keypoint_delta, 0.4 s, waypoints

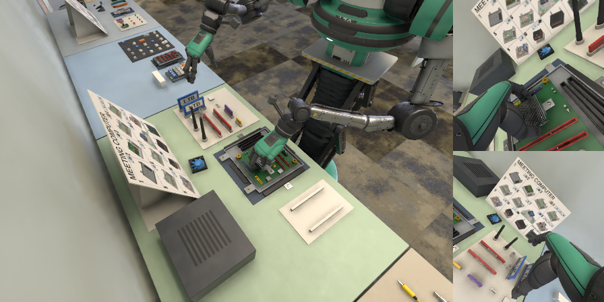R -111 493 753, 0 100 1, -73 1 -68, 96, tips 15 -12 123, 24 106 124, 6 106 126, -10 40 66, -22 39 59. L 92 669 474, -1 100 1, 85 1 52, 54, tips 15 -7 125, 24 -76 126, 6 -76 126, -10 -42 56, -22 -41 51. Base. Camera 703, -4 79 61, 100 5 0

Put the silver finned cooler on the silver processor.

Rt500500500i501500500m500500500r500500500l500500500 L500500500506500504494500496t500504500i500494500m500493500r500500501l500500500 B500500500
